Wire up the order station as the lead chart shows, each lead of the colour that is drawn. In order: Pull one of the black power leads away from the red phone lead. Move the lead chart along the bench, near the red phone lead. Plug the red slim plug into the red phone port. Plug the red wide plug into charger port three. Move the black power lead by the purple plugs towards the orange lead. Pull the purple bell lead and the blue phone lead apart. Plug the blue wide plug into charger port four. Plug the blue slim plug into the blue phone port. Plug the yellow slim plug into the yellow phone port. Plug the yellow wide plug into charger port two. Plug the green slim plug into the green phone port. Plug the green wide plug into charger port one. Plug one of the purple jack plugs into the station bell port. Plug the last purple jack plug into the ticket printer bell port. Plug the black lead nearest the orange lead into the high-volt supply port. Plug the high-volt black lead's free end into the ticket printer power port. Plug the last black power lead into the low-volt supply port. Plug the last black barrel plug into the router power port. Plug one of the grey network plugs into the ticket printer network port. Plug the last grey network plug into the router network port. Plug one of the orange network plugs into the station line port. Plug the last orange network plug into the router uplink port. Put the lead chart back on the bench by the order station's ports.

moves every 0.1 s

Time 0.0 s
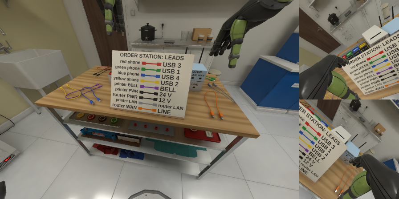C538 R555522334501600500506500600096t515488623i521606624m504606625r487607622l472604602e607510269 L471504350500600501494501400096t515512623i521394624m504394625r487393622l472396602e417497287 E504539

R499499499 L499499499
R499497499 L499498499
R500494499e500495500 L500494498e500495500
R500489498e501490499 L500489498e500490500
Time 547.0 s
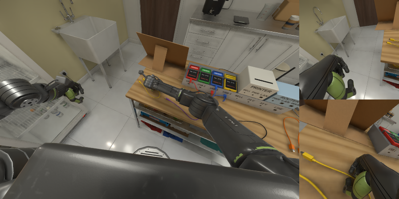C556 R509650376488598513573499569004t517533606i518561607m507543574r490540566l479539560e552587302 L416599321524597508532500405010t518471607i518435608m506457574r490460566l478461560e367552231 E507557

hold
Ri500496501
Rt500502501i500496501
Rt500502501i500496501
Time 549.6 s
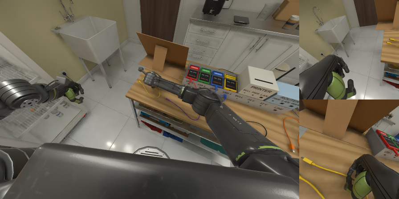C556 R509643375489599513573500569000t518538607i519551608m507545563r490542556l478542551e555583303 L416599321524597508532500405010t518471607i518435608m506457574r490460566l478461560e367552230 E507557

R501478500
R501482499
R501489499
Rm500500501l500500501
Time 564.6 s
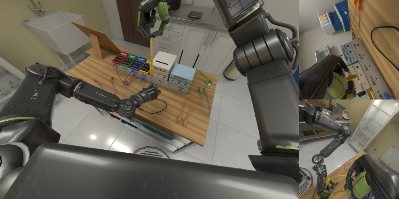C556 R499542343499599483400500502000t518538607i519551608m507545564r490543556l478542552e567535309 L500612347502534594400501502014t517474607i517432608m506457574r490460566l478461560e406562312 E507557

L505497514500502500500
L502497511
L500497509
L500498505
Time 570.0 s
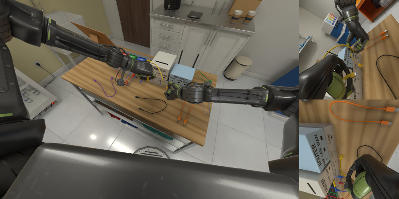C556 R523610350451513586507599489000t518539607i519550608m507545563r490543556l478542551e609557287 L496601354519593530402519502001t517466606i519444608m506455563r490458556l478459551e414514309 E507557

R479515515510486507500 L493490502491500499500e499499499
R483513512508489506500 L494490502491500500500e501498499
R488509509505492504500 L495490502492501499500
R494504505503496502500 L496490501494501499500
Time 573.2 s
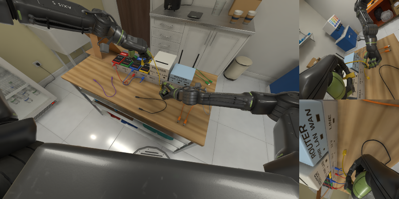C556 R516615354438500578500600500000t518538608i519551608m507545563r490543555l478542551e607566287 L490577357521597512402521500001t517466606i519444608m506455563r490458556l478459551e411505302 E507557

L499499499502497495500
L499500499504493491500
L498500499504488488500
L498501500503484486500
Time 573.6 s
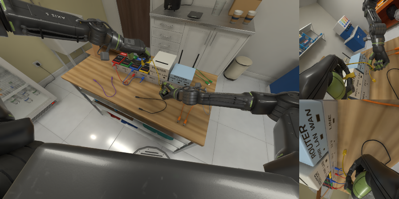C556 R516615354438500578500600500000t518538608i519551608m507545563r490543555l478542551e607566287 L490577358532592520407535488001t517466606i519444608m506455563r490458556l478459551e403510300 E507557

L498502500500479487500
L498503501496476489500
L499503501493475490500
L499503500491475491500
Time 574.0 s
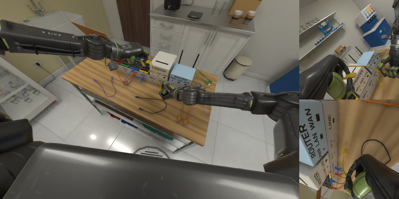C556 R516615354438500578500600500000t518538608i519551609m507545563r490543555l478542551e607566288 L489579359539588527424547455001t517466606i519444608m506455563r490458556l478459551e394518298 E507557

L499503500490475492500
L498504501489476493500e502503503
L498505501489476493500e503505505
L499504501490475493500e502514508
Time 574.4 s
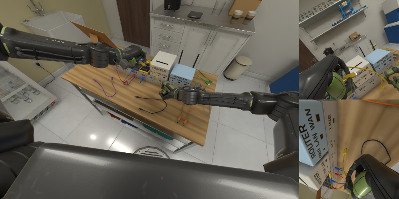C556 R516615354438500578500600500000t518538608i519551609m507545563r490543555l478542551e607566288 L489581360539588527453544424001t517466606i519444608m506455563r490458556l478459551e393520298 E507557

L498506501490475493500e502515509
L497507501489476493500e507509510
L498507501489475493500
L498507501490475494500
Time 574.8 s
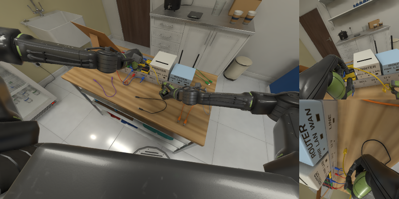C556 R516615354438500578500600500000t518538608i519551609m507545563r490543555l478542551e607566288 L488585361539588527490533406001t517466606i519444608m506455563r490458556l478459551e396525302 E507557

L498509501490476494500
L497509501490477494500e516501512
L498505500494486496500e513499508
hold
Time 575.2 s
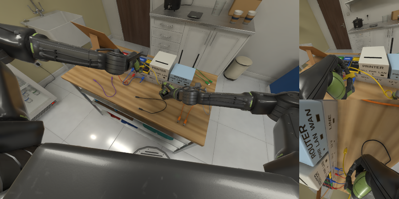C556 R516615354438500578500600500000t518538608i519551609m507545563r490543555l478542551e607566287 L487588361539588527517522404001t517466606i519444608m506455563r490458556l478459551e401526307 E507557

L500499499500499500500
R500499499
hold
R500499500 L500497499
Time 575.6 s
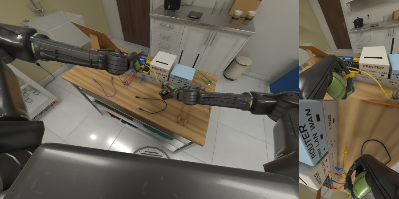C556 R516615354438500578500600500000t518538608i519551609m507545563r490543555l478542551e607566288 L487588361539588527518522404001t517466606i519444608m506455563r490458556l478459551e402526307 E507557

R496499501 L501489498
R491499503 L503479496
R489500504 L504473496
R489500504 L504472496499499500500e503483495
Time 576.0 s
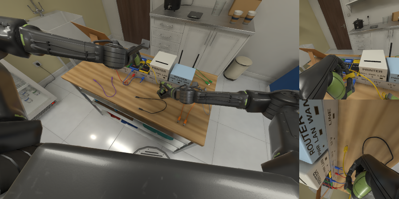C556 R512616356438500578500600500000t518538608i519551609m507545563r490543555l478542551e604566290 L488579360538588527518522404001t517466606i519444608m506455563r490458556l478459551e401523306 E507557

R488500503 L504474497497494498500e508482497
R489500504 L504478497496489497500
R490500504 L503484497494486496500
R491500504 L503488497493485495500
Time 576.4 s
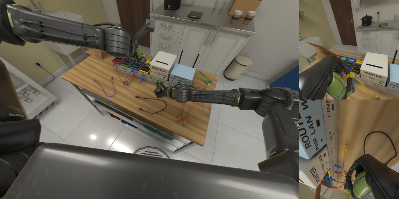C556 R507616358438500578500600500000t518538608i519551609m507545563r490543555l478542551e600567293 L489571359539588527535513407001t517466606i519444608m506455563r490458556l478459551e405516305 E507557

R492500503 L502490497493485496500
R493499502 L502492497494486497500
R496499500 L502493498496490497500
L501495498497493498500
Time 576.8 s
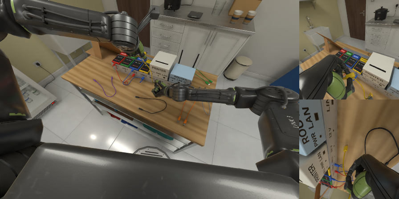C556 R505616359438500578500600500000t518538608i519551608m507545563r490543555l478542551e597568295 L490568359539588527551504414001t517466606i519444608m506455563r490458556l478459551e410513307 E507557

hold
hold
R500499499
hold
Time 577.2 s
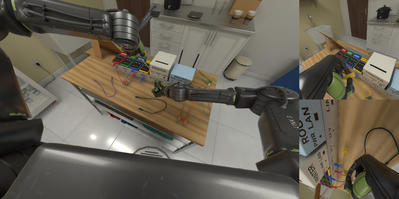C556 R505616359438500578500600500000t518538608i519551608m507545563r490543555l478542551e597568295 L490568359538588527553503415001t517466606i519444608m506455563r490458556l478459551e411513307 E507557

hold
hold
hold
hold
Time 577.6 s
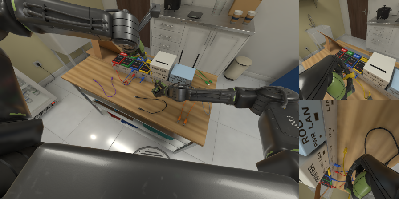C556 R505616359438500578500600500000t518538608i519551608m507545563r490543555l478542551e597568295 L490568359538588527553503415001t517466606i519444608m506455563r490458556l478459551e411513307 E507557

hold
hold
L495502499500495500500e502497500
L490507499498490500500
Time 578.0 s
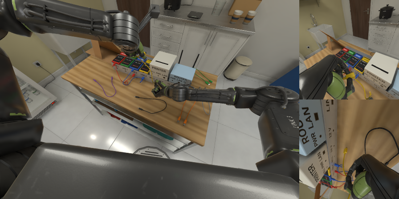C556 R505616359438500578500600500000t518538608i519551608m507545563r490543555l478542551e597568295 L488569359537589528557502418001t517466606i519444608m506455563r490458556l478459551e412512307 E507557

L486511498497485501500
L482516498496481501500
L479522498496478501500
L476529499496477502500e510509509
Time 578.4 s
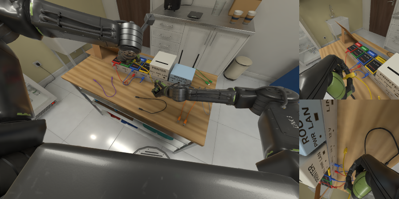C556 R505616359438500578500600500000t518538608i519551608m507545563r490543555l478542551e597568295 L480578359527591532579499438001t517466606i519444608m506455563r490458556l478459551e414514309 E507557

L475536500496480502500e507513509
L476541501497484501500e503520510
L479544502498488501500e502525511
L482545502498491501500e500532511
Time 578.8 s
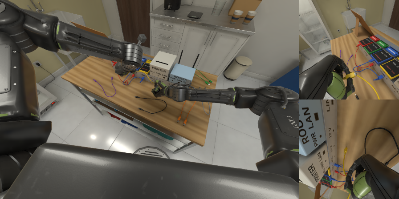C556 R505616359438500578501600500000t518538608i519551608m507545563r490543555l478542551e597568295 L470597360518593533590498457001t517466606i519444608m506455563r490458556l478459551e416522314 E507557

L488545503498494501500e498536510
L493542504499496500500e501538509
L499540505500497500500e503539508
L504539507e507539507
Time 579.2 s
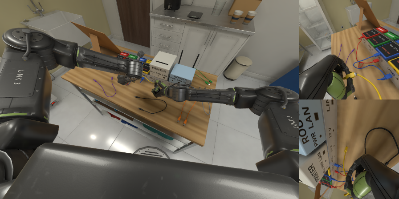C556 R505616359438500578501600500000t518538608i519551608m507545563r490543555l478542551e598568295 L467616362516593533593497463001t517466606i519444608m506455563r490458556l478459551e416538317 E507557

L508535510e510535506
L510529514
L513521518
L514514521
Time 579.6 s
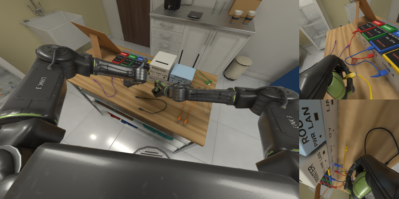C556 R505616359438500578501600500000t518538608i519551608m507545563r490543555l478542551e597568295 L472628370516593533593497463001t517466606i519444608m506455563r490458556l478459551e423550320 E507557

L513508518
L510505513
L505502507
hold
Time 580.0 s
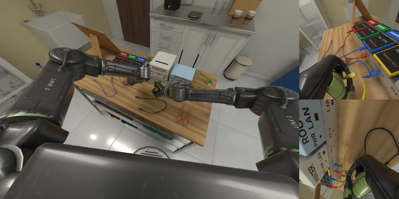C556 R505616359438500578500600500000t518538608i519551608m507545563r490543555l478542551e597568294 L475630375516593533593497463001t517466606i519444608m506455563r490458556l478459551e428553321 E507557

hold
hold
hold
R499499493
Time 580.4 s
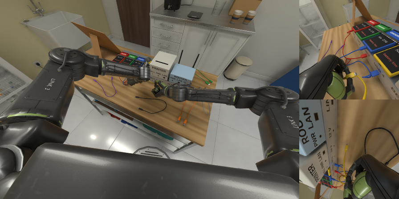C556 R505616359438500578501600500000t518538608i519551608m507545563r490543555l478542551e597568295 L475630375516593533593497463001t517466606i519444608m506455563r490458556l478459551e428553321 E507557

R497500486
R496500484
R497499486
hold
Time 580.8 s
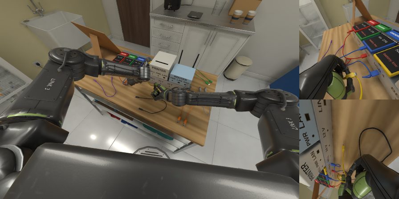C556 R504617353438500578501600500000t518538608i519551608m507545563r490543555l478542551e598570293 L475630375516593533593497463001t517466606i519444608m506455563r490458556l478459551e428553321 E507557

R499499497
hold
hold
hold
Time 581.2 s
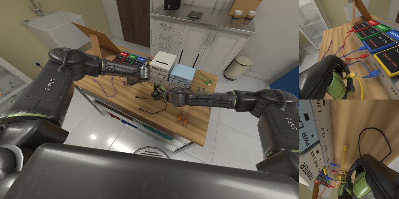C556 R504617353438500578500600500000t518538608i519551608m507545563r490543555l478542551e598570293 L475630375516593533593497463001t517466606i519444608m506455563r490458556l478459551e428553321 E507557

hold
hold
hold
hold
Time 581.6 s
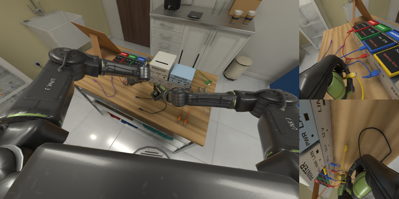C556 R503617353438500578500600500000t518538608i519551608m507545563r490543555l478542551e598570293 L475630375516593533593497463001t517466606i519444608m506455563r490458556l478459551e428553321 E507557

hold
hold
L504498508
L509497517500501499500
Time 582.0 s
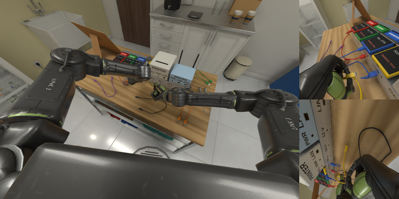C556 R503616353438500578500600500000t518538608i519551608m507545563r490543555l478542551e598570293 L477630378516593533593497463001t517466606i519444608m506455563r490458556l478459551e429554321 E507557

L511498521e516501502
L510498520e518500502
L508497518500500500500
L507498514
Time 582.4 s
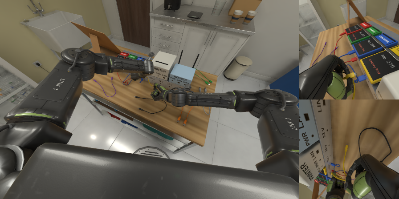C556 R503617353438500578500600500000t518538608i519551608m507545563r490543555l478542551e598570293 L481630386517593532592496462001t517466606i519444608m506455563r490458556l478459551e436554322 E507557

L506498511
L504498509
L502499505
hold
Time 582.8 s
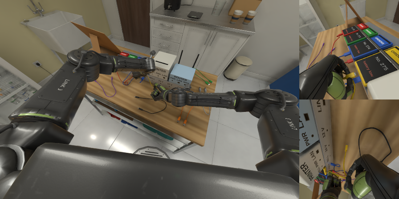C556 R503617353438500578500600500000t518538608i519551609m507545563r490543555l478542551e598570293 L482630390517593532592496462001t517466606i519444608m506455563r490458556l478459551e440556322 E507557

hold
hold
hold
L500499501
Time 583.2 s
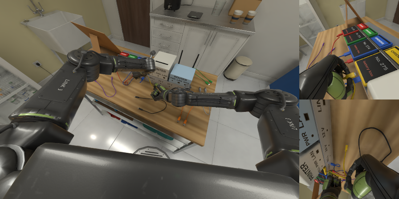C556 R503617353438500578500600500000t518538608i519551609m507545563r490543555l478542551e598570293 L482630390517593532592496462001t517466606i519444608m506455563r490458556l478459551e440556322 E507557

L500499502
L500499502
L500499502
L500499501
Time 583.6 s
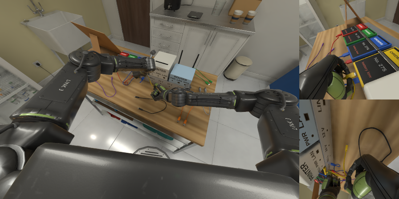C556 R503617353438500578500600500000t518538608i519551609m507545563r490543555l478542551e598570293 L483630391517593532592496462001t517466606i519445608m506455563r490458556l478459551e441556322 E507557

L501499501
hold
L500499501
L499498502
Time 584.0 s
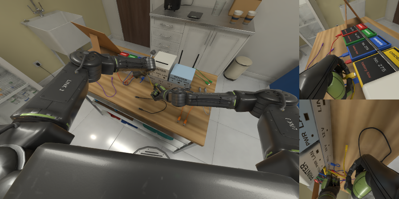C556 R503617353438500578500600500000t518538608i519551609m507545563r490543555l478542551e598570293 L483630392517593532592496462001t517466606i519444608m506455563r490458556l478459551e441556323 E507557

hold
L500499501
L502500501
L502498500
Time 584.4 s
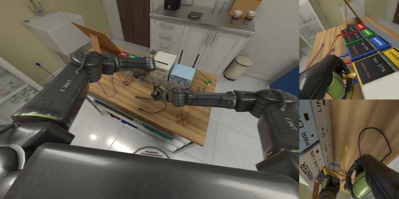C556 R503617353438500578500600500000t518538608i519551609m507545563r490543555l478542551e598570294 L483630392517593532592496462001t516465606i519444608m506455563r490458556l478459551e442557323 E507557

L502496501
L501497502
L500497502
L501497502
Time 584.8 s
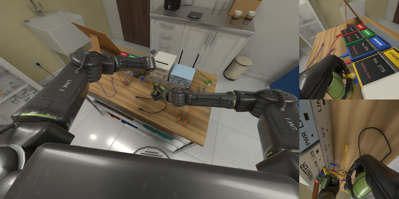C556 R503617353438500578500600500000t518538608i519551609m507545563r490543555l478542551e598570294 L483629392517593532592496462001t515465606i519444608m506455563r490458556l478459551e442557323 E507557

L502498502
L502498502
hold
hold
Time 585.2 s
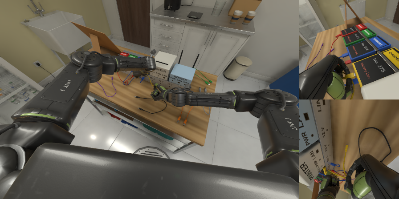C556 R504617353438500578500600500000t518538608i519551609m507545563r490543555l478542551e598570294 L483629392517593532592496462001t515465606i519444608m506455563r490458556l478459551e442557323 E507557

hold
L502498503
hold
L503497502
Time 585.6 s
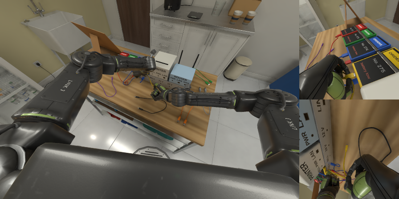C556 R504617354438500578500600500000t518538608i519551609m507545563r490543555l478542551e598570294 L483630393517593532592496462001t515465606i519444608m506455563r490458556l478459551e443557323 E507557

L503496503
hold
hold
hold
hold
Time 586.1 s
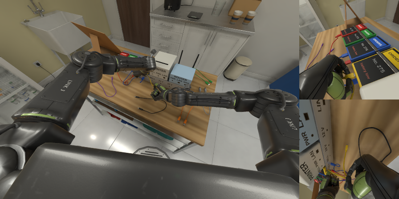C556 R504617354438500578500600500000t518538608i519551609m507545563r490543555l478542551e598570294 L483629393517593532592496462001t515465606i519444608m506455563r490458556l478459551e443557323 E507557

L499498496
L496498490500500499500
L492499483499498499500
L490498479499496499500e485494499
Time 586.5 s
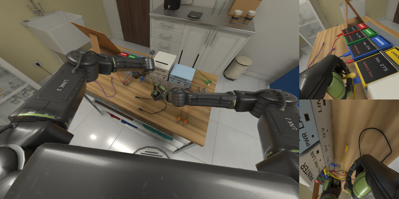C556 R503617353438500578500600500000t518538608i519551609m507545563r490543555l478542551e598570293 L481629389518593532593495463001t517466606i519444608m506455563r490458556l478459551e438556322 E507557

L489499476498495499500e486496499
L490499476498495498500e487496499
L492499481498495498500
L494499486499496499500
